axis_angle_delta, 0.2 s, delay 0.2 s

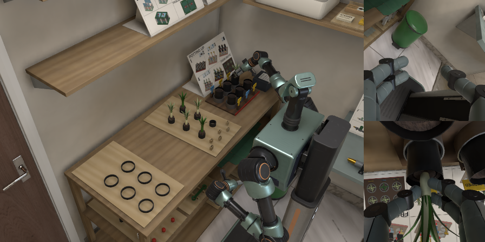R 661 -644 118, 62 1 -78, 1 100 2, 8, tips 0 -12 145, 12 12 147, -12 13 146. L 207 51 14, -8 -84 -53, -73 -31 60, 44, tips 0 31 145, 12 -30 147, -12 -30 147. Base. Camera -242 1081 1409, 46 -58 -67, -78 -62 0

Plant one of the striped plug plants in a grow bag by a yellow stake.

right position: 0.0 0.1 0.0; rotation: -0.75 -0.64 -0.13 0.2; gripper: 1.7; thumb: 0.0 -0.5 0.0; index: 0.0 0.5 0.0; middle: 0.0 0.5 0.0
left position: 0.0 0.0 0.0; rotation: 0.50 -0.85 -0.15 0.1; gripper: 4.5; thumb: 0.0 0.0 0.0; index: 0.0 -0.1 0.0; middle: 0.0 -0.1 0.0
base: 0.0 0.0 0.0
